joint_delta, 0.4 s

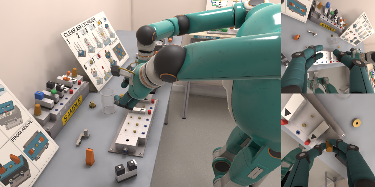R joints 88 18 -61 79 74 -98 114, 463 62 917, 2 -1 -100, 78 -63 2, 7, tips 0 -13 145, 12 9 146, -12 14 147. L joints 43 119 -41 115 -31 31 -87, 463 361 1087, 59 -49 -65, -2 -81 59, 26, tips 0 22 145, 12 -21 146, -12 -20 146. Torso joints 471. Base. Camera 292 911 1438, 18 -83 -53, -98 -21 0

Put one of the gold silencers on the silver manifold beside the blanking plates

R483486529494469477928493t500524488i500484493m500480491 L500500500500500500499500t500499500i500500500m500500500 B500500500
